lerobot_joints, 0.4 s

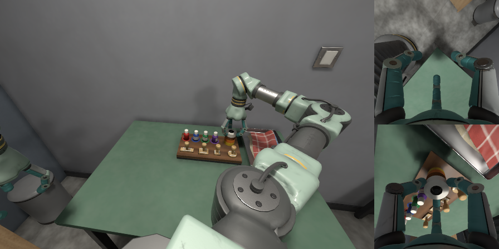R joints 90 116 -84 96 -128 117 3, 160 -682 99, 1 2 -100, -45 89 1, 47, tips 0 -32 146, 27 16 146, -28 16 146. L joints 106 1 -93 76 -125 118 39, 532 -41 183, 16 13 -98, 98 6 17, 67, tips 0 41 146, 36 -21 147, -36 -21 146. Torso joints 262. Base. Head -60 34. Camera 68 -80 535, 41 -71 -57, -87 -50 0
{"right_j1.pos": 89.9, "right_j2.pos": 116.1, "right_j3.pos": -84.1, "right_j4.pos": 95.5, "right_j5.pos": -127.8, "right_j6.pos": 117.3, "right_j7.pos": 3.2, "right_grip.pos": 33, "right_thumb_x.pos": 0.0, "right_thumb_y.pos": -31.9, "right_thumb_z.pos": 145.9, "right_index_x.pos": 27.0, "right_index_y.pos": 15.7, "right_index_z.pos": 146.0, "right_middle_x.pos": -27.7, "right_middle_y.pos": 15.7, "right_middle_z.pos": 145.9, "left_j1.pos": 105.7, "left_j2.pos": 0.8, "left_j3.pos": -93.3, "left_j4.pos": 76.1, "left_j5.pos": -124.6, "left_j6.pos": 117.8, "left_j7.pos": 38.9, "left_grip.pos": 47, "left_thumb_x.pos": 0.0, "left_thumb_y.pos": 41.2, "left_thumb_z.pos": 146.3, "left_index_x.pos": 35.7, "left_index_y.pos": -20.7, "left_index_z.pos": 146.9, "left_middle_x.pos": -36.0, "left_middle_y.pos": -20.6, "left_middle_z.pos": 146.3, "t1.pos": 261.6, "forward.pos": 0.0, "left.pos": 0.0, "turn_left.pos": 0.0, "pan.pos": -60.3, "tilt.pos": 34.4}

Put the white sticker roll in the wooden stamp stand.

{"right_j1.pos": 91.5, "right_j2.pos": 116.3, "right_j3.pos": -87.7, "right_j4.pos": 95.9, "right_j5.pos": -127.0, "right_j6.pos": 114.1, "right_j7.pos": 5.0, "right_grip.pos": 23, "right_thumb_x.pos": 0.0, "right_thumb_y.pos": -25.2, "right_thumb_z.pos": 143.9, "right_index_x.pos": 17.9, "right_index_y.pos": 10.3, "right_index_z.pos": 142.8, "right_middle_x.pos": -18.1, "right_middle_y.pos": 10.4, "right_middle_z.pos": 142.8, "left_j1.pos": 105.7, "left_j2.pos": 0.8, "left_j3.pos": -93.3, "left_j4.pos": 76.1, "left_j5.pos": -124.6, "left_j6.pos": 117.8, "left_j7.pos": 38.9, "left_grip.pos": 47, "left_thumb_x.pos": 0.0, "left_thumb_y.pos": 41.9, "left_thumb_z.pos": 146.3, "left_index_x.pos": 35.8, "left_index_y.pos": -20.9, "left_index_z.pos": 146.8, "left_middle_x.pos": -36.1, "left_middle_y.pos": -20.8, "left_middle_z.pos": 146.3, "t1.pos": 261.6, "forward.pos": 0.0, "left.pos": 0.0, "turn_left.pos": 0.0, "pan.pos": -60.3, "tilt.pos": 34.4}
